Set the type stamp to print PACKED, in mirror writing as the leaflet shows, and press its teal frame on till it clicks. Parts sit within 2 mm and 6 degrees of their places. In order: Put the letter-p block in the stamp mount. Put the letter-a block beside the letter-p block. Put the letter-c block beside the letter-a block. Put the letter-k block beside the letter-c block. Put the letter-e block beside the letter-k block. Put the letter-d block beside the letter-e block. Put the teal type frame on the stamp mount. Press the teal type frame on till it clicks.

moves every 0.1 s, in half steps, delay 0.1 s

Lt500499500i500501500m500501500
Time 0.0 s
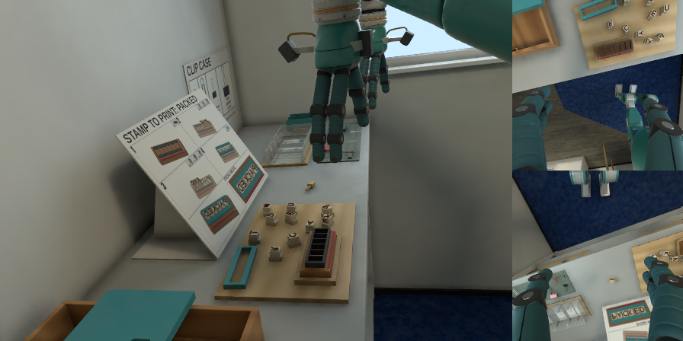C520 R562559496500600500451500413126t500425646i512574647m488574647e617512546 L527546396500600500549501587126t500575645i512426647m488426647e567518341

L500508506500490500500t500491500i500509500m500509500
L500522514500476500500t500488500i500512500m500512500
L497538531500454500500t500489500i500511500m500511500
L495552547499432499500t500491500i500511500m500511500
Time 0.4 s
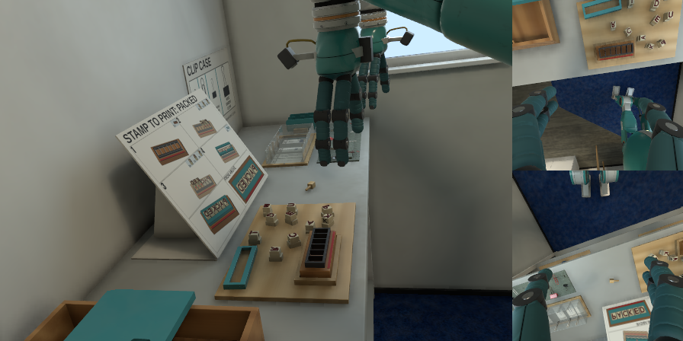C520 R562559496500600500451500413126t500425646i512574647m488574647e617512546 L527551400500600500532501595110t500564646i512437647m488437647e567518341

L495558561499420499500t500493500i500511500m500511500
L495556566500416500500t500494500i500511500m500511500
L495550569500416500500t500494500i500511500m500511500
L495548572500414500500t500494500i500511500m500511500
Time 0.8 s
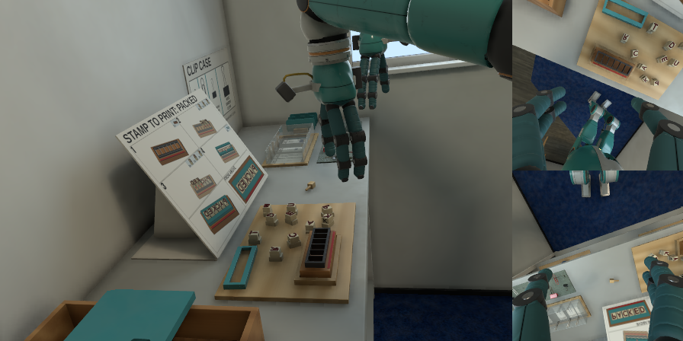C520 R562559496500600500451500413126t500425646i512574647m488574647e617512546 L526562412501600499479502598092t500557646i512448647m488448647e562516347

L493544573500414500500t500493500i500511500m500511500
L493542576500414500500t500492500i500511500m500511500
L495540575500416500500t500491500i500512500m500512500e471484559
L495540575500416500500t500491500i500512500m500512500e472486563
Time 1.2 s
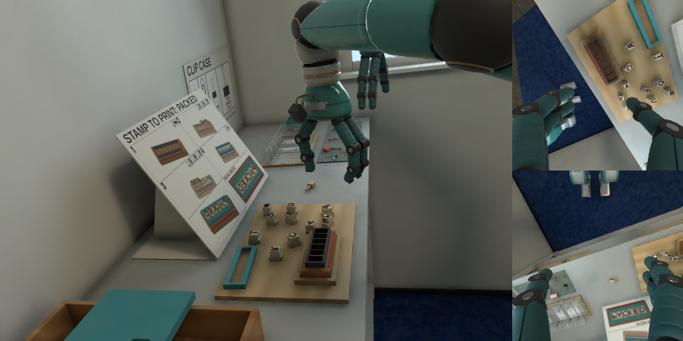C520 R562559496500600500451500413126t500425646i512574647m488574647e617512546 L525571428501600498425502566071t500549646i512461647m488461647e555513358

L493540576501416501500t500491500i500512500m500512500e472490569
L493542576500416500500t500491500i500513500m500513500e473494570
L495542575500414500500t500489500i500507500m500507500e476496573
L496544573500414500500t500488500i500506500m500506500e479500573
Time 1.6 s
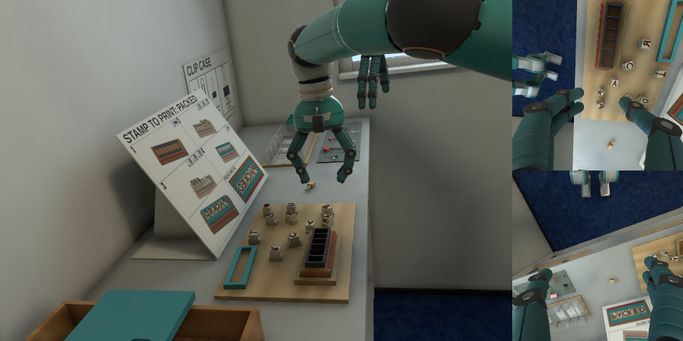C520 R562559496500600500451500413126t500425646i512574647m488574647e617512546 L523580445502600499400502510047t500538646i512475647m488475647e548511374

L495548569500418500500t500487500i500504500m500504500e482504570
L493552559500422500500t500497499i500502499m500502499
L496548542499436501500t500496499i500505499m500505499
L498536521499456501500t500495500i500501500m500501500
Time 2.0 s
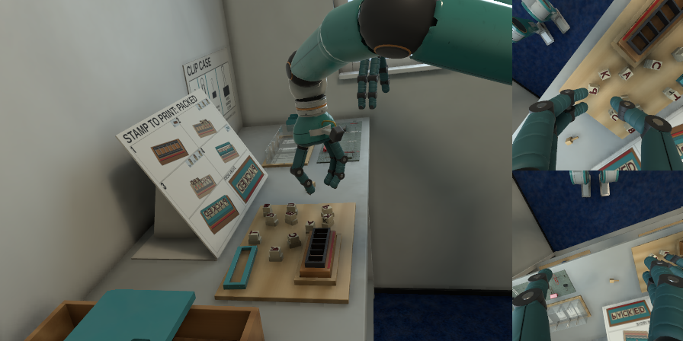C520 R562559497500600500451500413126t500425646i512574647m488574647e617512546 L522592459502600499415501448031t500528646i512479646m488479646e544512392

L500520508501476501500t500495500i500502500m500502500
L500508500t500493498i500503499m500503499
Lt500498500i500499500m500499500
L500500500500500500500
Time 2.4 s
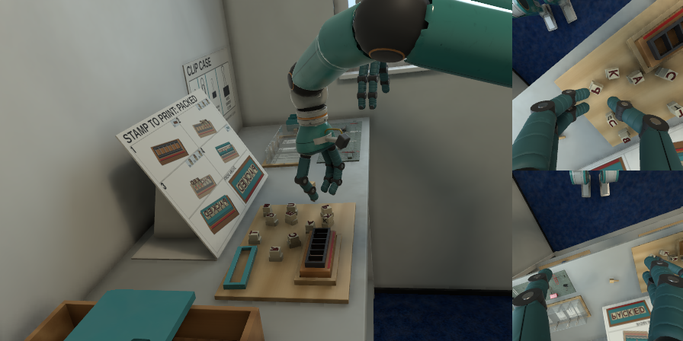C520 R562559496500600500451500413126t500425646i512574647m488574647e617512546 L522595460501600500421501439023t500521645i512482646m488482646e543513393

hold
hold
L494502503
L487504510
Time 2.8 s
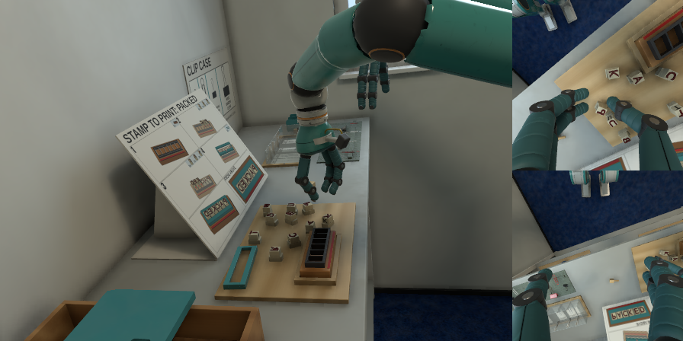C520 R562559496500600500451500413126t500425646i512574647m488574647e617512546 L522595461501600499421500439025t500522646i512480646m488480646e543513393

L480508519
L471510528500500503500
L470510526
L478510518
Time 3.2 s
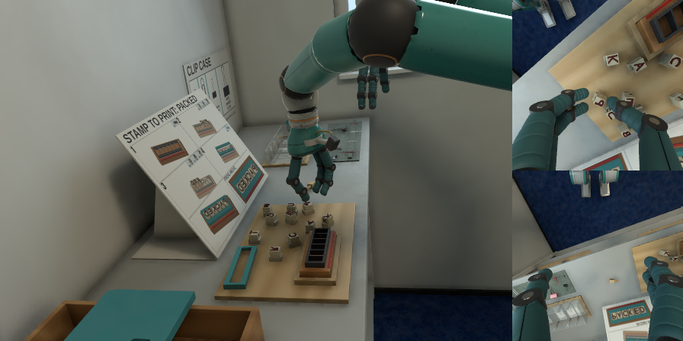C520 R562559496500600500451500413126t500425646i512574647m488574647e617512546 L517596465500600499421500439025t500522646i512480646m488480646e542515398

L490506510
hold
hold
L500500500
L497496500
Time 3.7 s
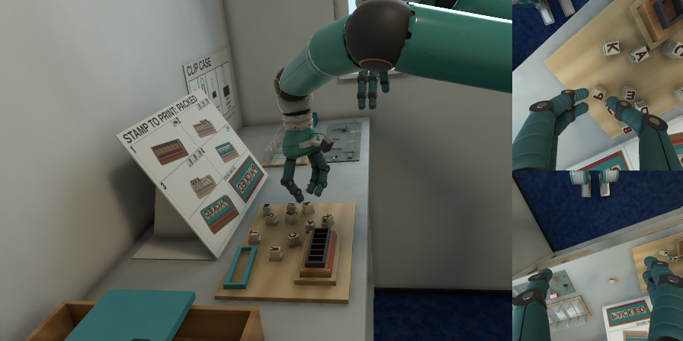C520 R562559496500600500451500413126t500425646i512574647m488574647e617512546 L515597467500600499421500439025t500522646i512480646m488480646e542517401

L496494501500502500500
L496496501
L496500501
L496502501
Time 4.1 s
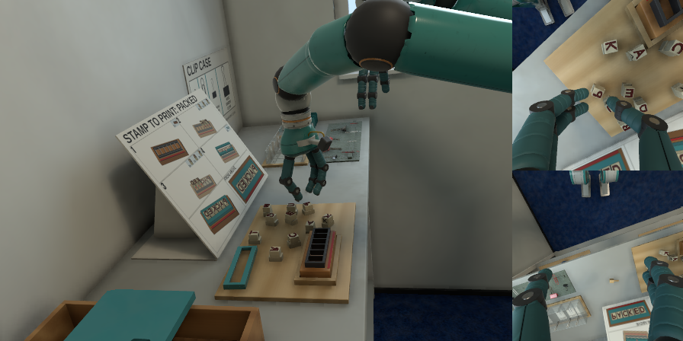C520 R562559496500600500451500413126t500425646i512574647m488574647e617512546 L514597467500600499421500439025t500522646i512480646m488480646e542517401

L497504500
L500504500
hold
hold
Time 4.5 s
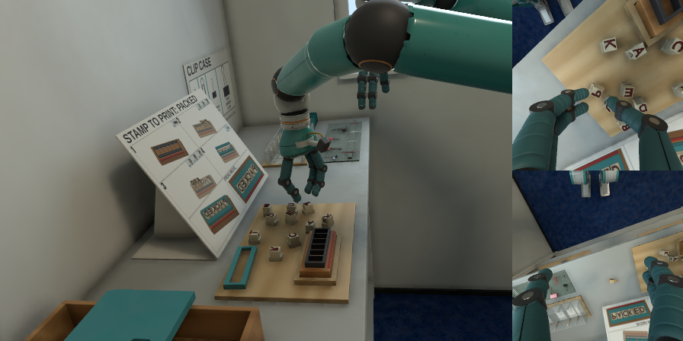C520 R562559496500600500451500413126t500425646i512574647m488574647e617512546 L514597467500600499421500439025t500522646i512480646m488480646e542517402

L500516500
L500530500
L500530500
L500520500t500495500i500504500m500504500
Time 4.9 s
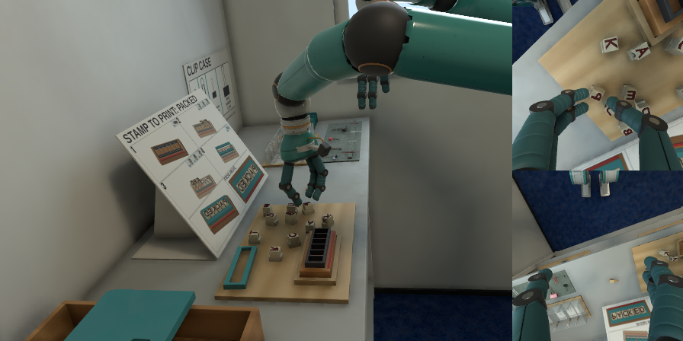C520 R562559496500600500451500413126t500425646i512574647m488574647e617512546 L514601467500600499421500439025t500522646i512480646m488480646e541519402

L500510500
L500504500t500495500i500505500m500505500
Lt500495500i500505500m500505500
Lt500495500i500505500m500505500
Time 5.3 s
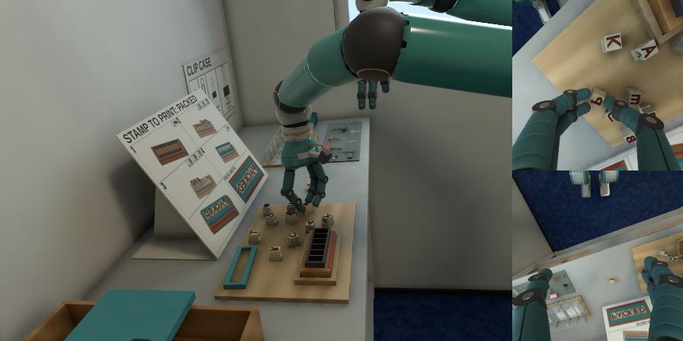C520 R562559496500600500451500413126t500425646i512574647m488574647e617512546 L514603467500600499421500439016t500517646i512484646m488484646e541520403

Lt500498500i500501500m500501500
Lt500496498i500503499m500502499
Lt500493496i500506497m500503498
L500494500t500492496i500507497m500504498
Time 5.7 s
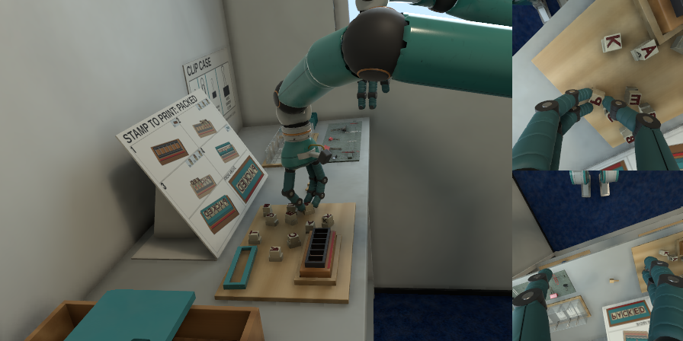C520 R562559496500600500451500413126t500425646i512574647m488574647e617512546 L514603467500600499421500439012t500515646i512484647m488487646e541520403

L500466500i500508497m500505498
L500440497t500494498i500509497m500503499e511466492
L502440479497508500500e512466480
L505456453493518501500
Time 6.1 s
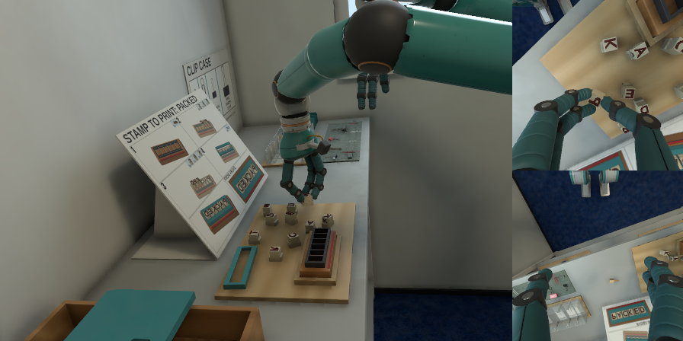C520 R562559496500600500451500413126t500425646i512574647m488574647e617512546 L514595467500600499420499440008t500513644i512484647m488491644e542515400

L507470421487530501500
L510480396484540501500
L512494386484544501500
L512502394486542503500
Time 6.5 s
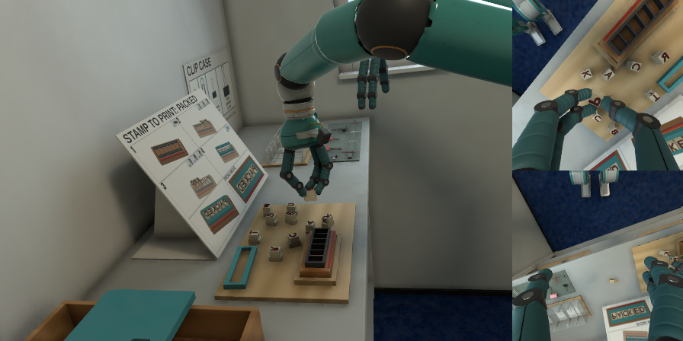C520 R562559496500600499451500413126t500425646i512574647m488574647e617512546 L515589451498600492410495458008t500513645i512484647m488491644e544512389

L508510422489530503500
L506514452491518503500
L503520477496510501500
L500524494
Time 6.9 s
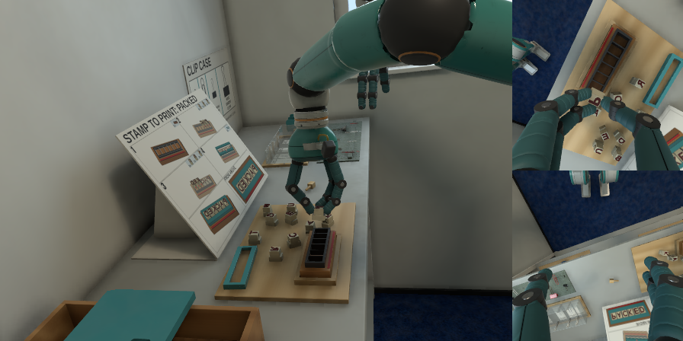C520 R562559496500600500451500413126t500425646i512574647m488574647e617512546 L517591433493599485402490480008t500513645i512484647m488491644e547512375

L499518499499500499500
hold
hold
hold
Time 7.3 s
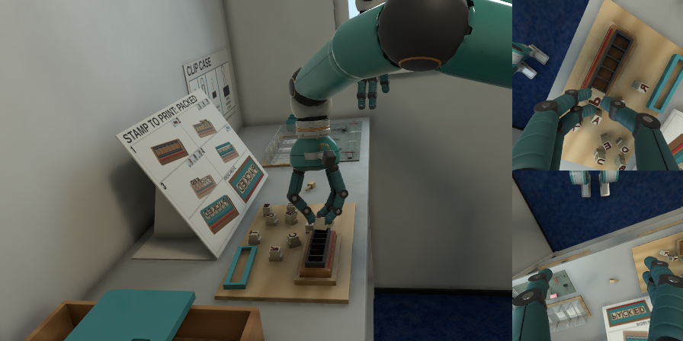C520 R562559496500600500451500413126t500425646i512574647m488574647e617512546 L517594432493598484402490482008t500513645i512484647m488491644e546514375

L499502501e501492507
L499508501497500500500e498496510
L499508501496500499500t500495498i500510496e496502513
L501506501497500497500
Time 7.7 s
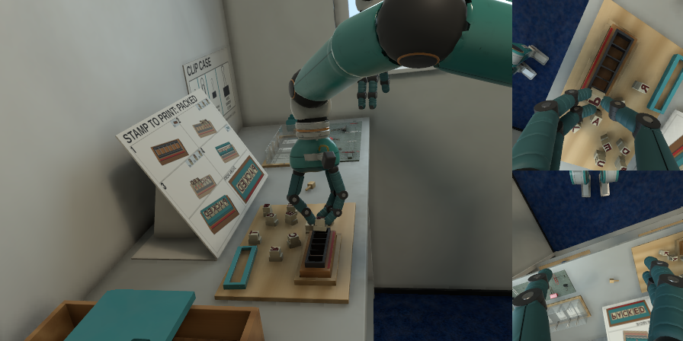C520 R562559496500600500451500413126t500425646i512574647m488574647e617512546 L517595432493598483402490482008t500513645i512484647m488491644e546513376

L504502501499500496500
L503502503499498490500
L497504503503498486500
L496504499514500486500
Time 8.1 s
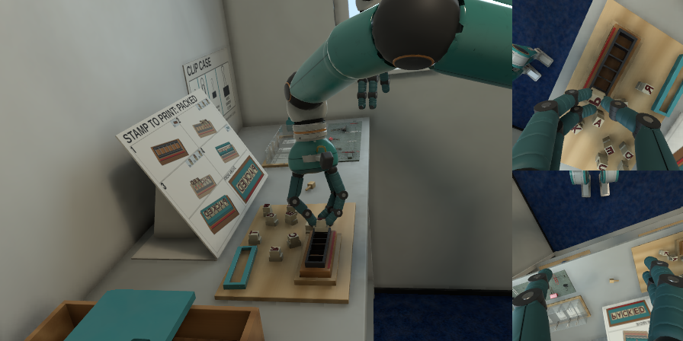C520 R562559496500600500451500413126t500425646i512574647m488574647e617512546 L517596433499598482402496481008t500513645i512485646m488491644e546514378

L496504493521500490500
L494506491518500493500
L496508493513500496500
L497506497
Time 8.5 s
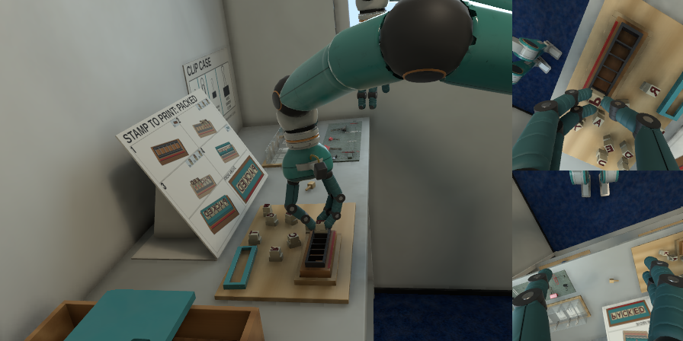C520 R562559496500600500451500413126t500425646i512574647m488574647e617512546 L516598432506600495402505482008t500513645i512485646m488491644e546517372

L500504500t500497499i500506498
L500502500t500499500i500501500
Lt500501500i500499500m500499500
Lt500503500i500497500m500497500
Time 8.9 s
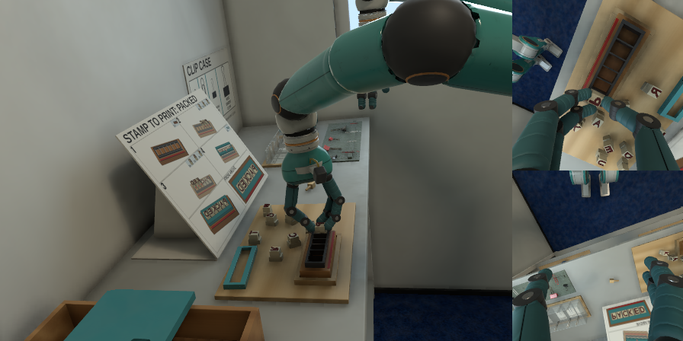C520 R562559496500600500451500413126t500425646i512574647m488574647e617512546 L516598432506600496402505482009t500514645i512483647m488491644e546517372

Lt500504500i500497500m500495501
Lt500505500i500496500m500495501
Lt500504500i500498500m500494501
Lt500504500m500494501
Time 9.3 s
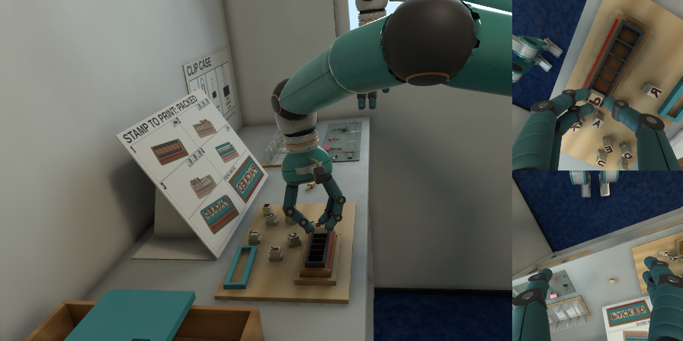C520 R562559496500600500451500413126t500425646i512574647m488574647e617512546 L516598432506600496402505482018t500518645i512480647m488486645e546517372

Lm500494501
Lm500496501
Lm500497501
hold
hold
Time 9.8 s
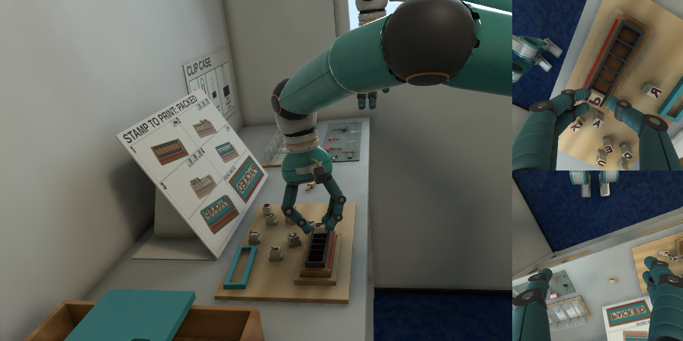C520 R562559496500600500451500413126t500425646i512574647m488574647e617512546 L516598432506600496402505482024t500521645i512480647m488481646e546517372

L500478500
L500458503500498500500t500501500
L500466508501488501500t500498499i500503499m500502499
L497486514501474501500t500499500i500502500m500501500
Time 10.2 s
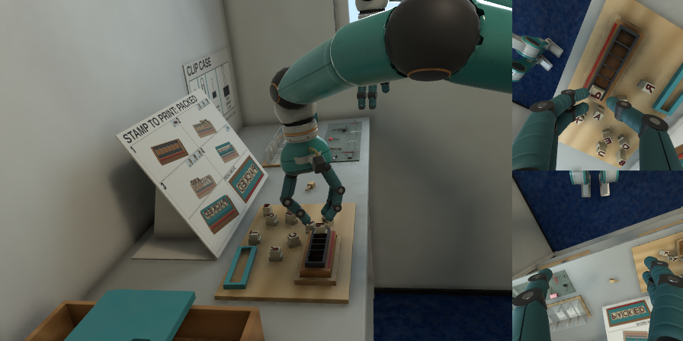C520 R562559496500600500451500413126t500425646i512574647m488574647e617512546 L516592433506600496403505478024t500521645i512480646m488480646e547515371

L494496525501454504500t500498500m500502500e498488518
L492500535501440507500t500496499i500504499m500504499
L494506540501436507500t500493498i500506498m500506498
L495514535500438506500t500500501i500501500m500500501
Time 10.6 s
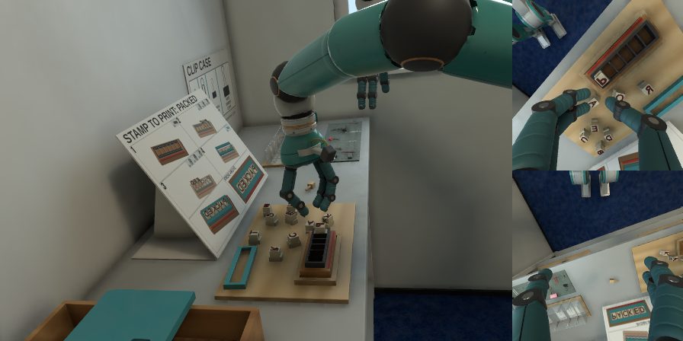C520 R562559496500600500451500413126t500425646i512574647m488574647e617512546 L515592440502600499419502441016t500517644i512484646m488484645e546514376

L497524525500454506500i500497501
L497532517500472503500t500504502
L498522507500486503500
Lm500499500
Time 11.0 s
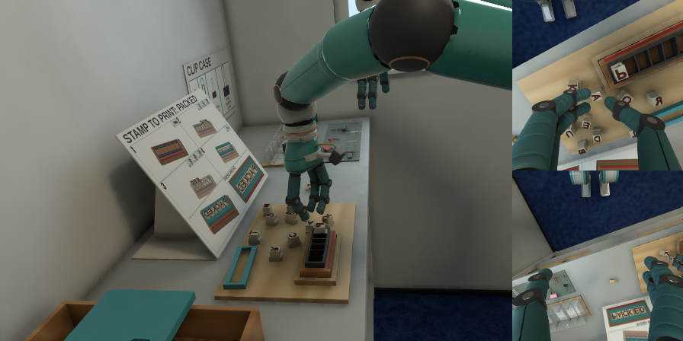C520 R562559496500600500451500413126t500425646i512574647m488574647e617512546 L514597444499600499436499423020t500519645i512482646m488482647e545514380

L500500500500500500500
hold
hold
L500516500
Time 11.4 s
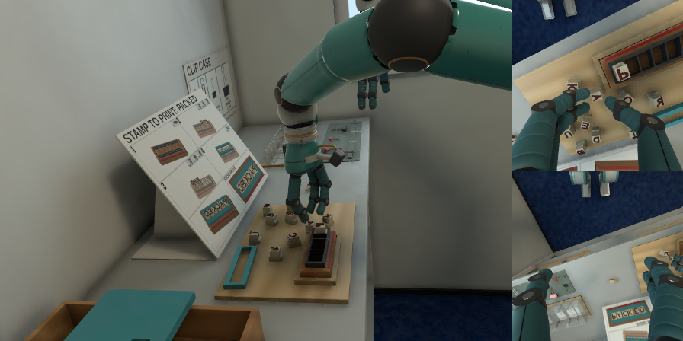C520 R562559496500600500451500413126t500425646i512574647m488574647e617512546 L514597444499600499436499423021t500519646i512481647m488482647e545514380

L500530500501500499500
L500530500
L500520500t500496500i500504500m500505500
Lt500495500i500505500m500506500
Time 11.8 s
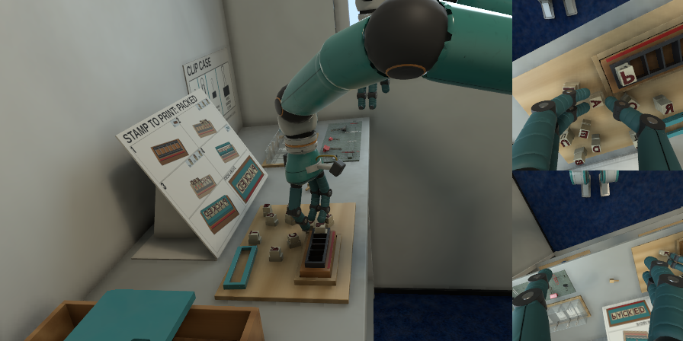C520 R562559496500600500451500413126t500425646i512574647m488574647e617512546 L514603444500600500436500423021t500519646i512481647m488482647e544516381

L500504500t500495500
L500500500t500498500i500502500m500501500
Lt500497498i500501499m500503498
Lt500494497i500503498m500506497
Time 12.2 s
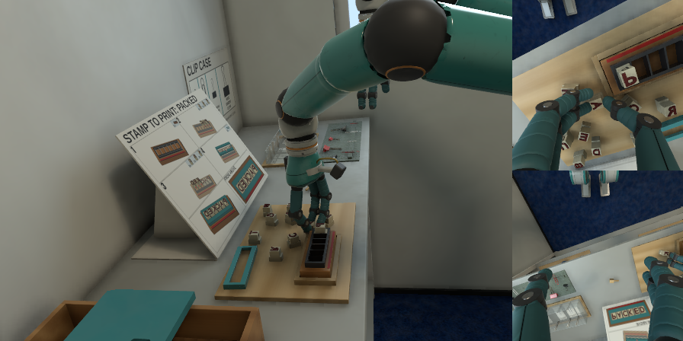C520 R562559496500600500451500413126t500425646i512574647m488574647e617512546 L514603444500600500436500423013t500515646i512486646m488485647e544517381

L500496500t500492497i500505498m500508497
L500468500
L500440500500502500500e513472490
L500440494499512499500m500509497
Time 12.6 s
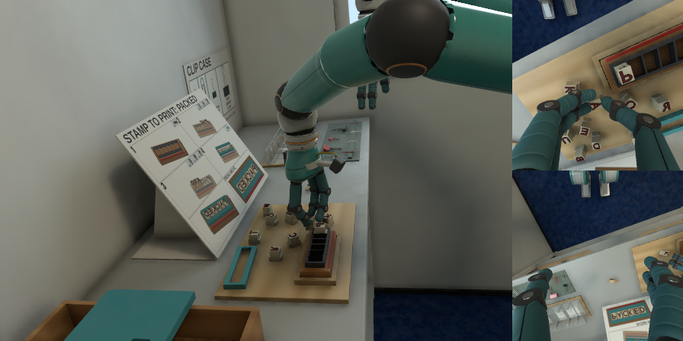C520 R562559496500600500451500413126t500425646i512574647m488574647e617512546 L514599444500600500436500423009t500513645i512490645m488485647e544516381

L500454489497528497500i500501500m500510497
L500472483496548496500t500494498i500501500
L500480477496564496500
L502490473494570494500
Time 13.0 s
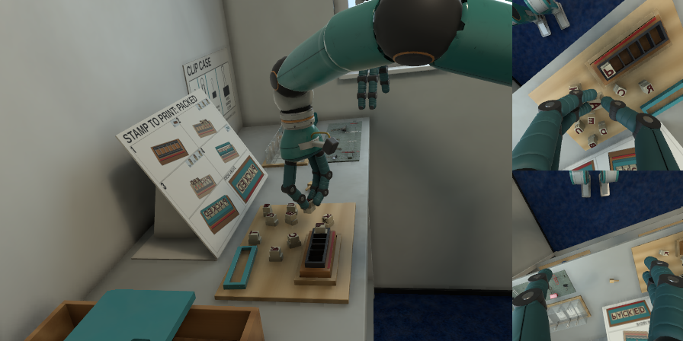C520 R562559496500600500451500413126t500425646i512574647m488574647e617512546 L514589440502600497414500449008t500513645i512491644m488485647e546513377

L503498472494572494500
L502502473493572496500e503500492
L503500475493572498500
L503498475492572500500
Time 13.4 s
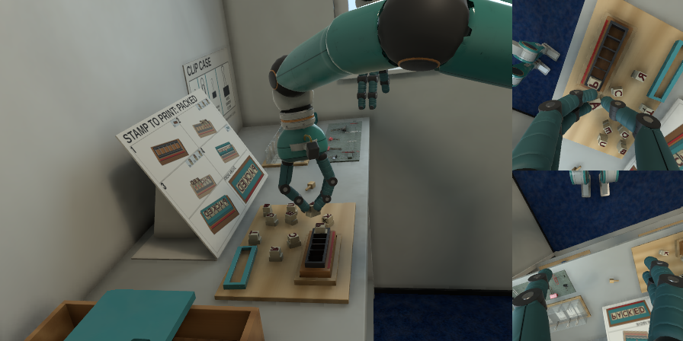C520 R562559496500600500451500413126t500425646i512574647m488574647e617512546 L515589435503600491400502493008t500513645i512491644m488485647e546514375

L503500472492572500500
L503504475492568500500
L505506476492562500500
L503508483494548500500
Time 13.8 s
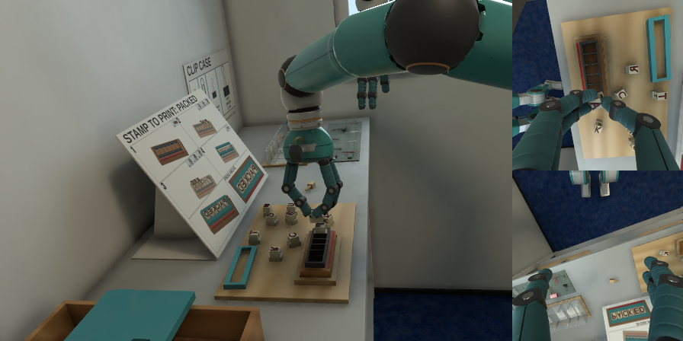C520 R562559496500600500451500413126t500425646i512574647m488574647e617512546 L515589429497599485410504544008t500513645i512491644m488485647e547514372

L502512490497530500500e504498490
L500520494499514501500
L501524499
L500518500
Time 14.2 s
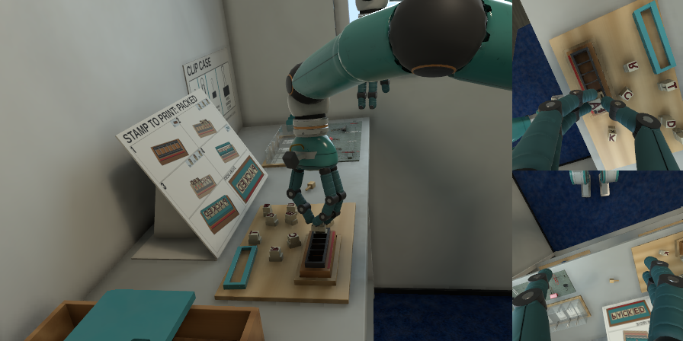C520 R562559496500600500451500413126t500425646i512574647m488574647e617512546 L516593427493598484421504561008t500513645i512491644m488485647e548515370

hold
L500500500
Li500501500m500511496
hold
L500504503500502500500
L500508503499502501500
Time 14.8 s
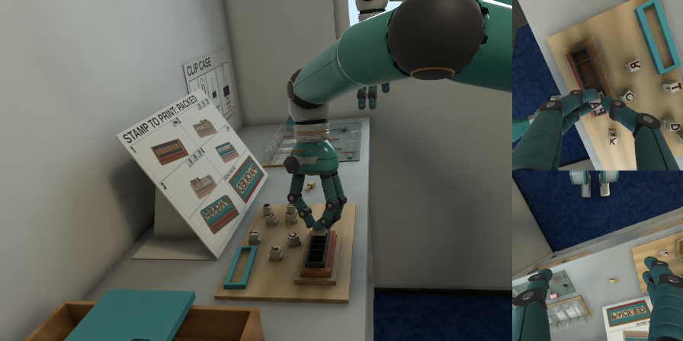C520 R562559496500600500451500413126t500425646i512574647m488574647e617512546 L515594427493598484420504561008t500513645i512492644m488485647e547516370

L501506501497500500500
L506502500
L503502503499498493500
L499502504500498486500
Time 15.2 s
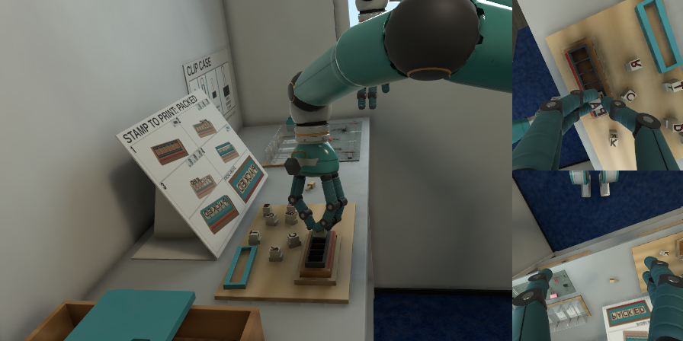C520 R562559496500600500451500413126t500425646i512574647m488574647e617512546 L516595427493598482421505561008t500513645i512492644m488485647e547516371

L494504500510500485500
L494506494520500489500
L496508490521500493500
L496508493516500496500
